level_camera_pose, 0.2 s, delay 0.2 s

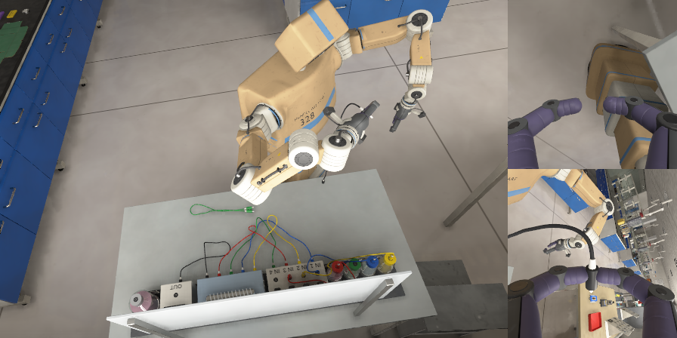R 256 663 623, 53 28 80, 51 -86 -3, 6, tips 0 -12 129, 0 11 129. L 535 1140 965, -12 99 6, -44 0 -90, 21, tips 0 19 130, 0 -19 131. Base. Camera 1312, -7 83 56, 100 9 0
R564666406553528580551414497006t500500500i500500500 L634785491488599506456500410021t500500500i500500500 B500500500

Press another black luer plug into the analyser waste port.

R563660406554525580545411498000t500518488i500473479 L634785491488599506456500410022
